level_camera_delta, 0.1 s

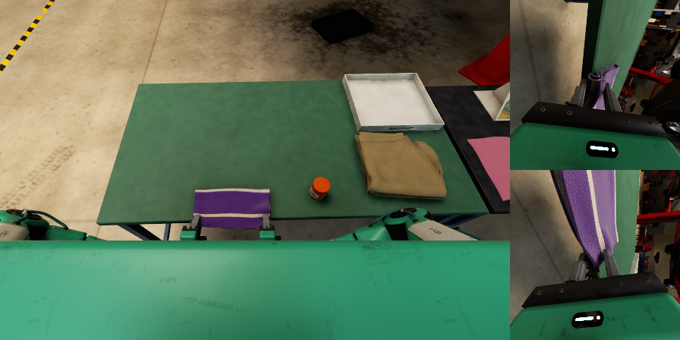R 38 810 252, 1 49 87, 0 -87 49, 32. L -198 808 250, 0 50 87, 0 -87 50, 32. Base. Head 0 60. Camera 1604, 0 87 50, 100 0 0

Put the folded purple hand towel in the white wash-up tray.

R500497498500500500505 L499497499500500500506 B500500500
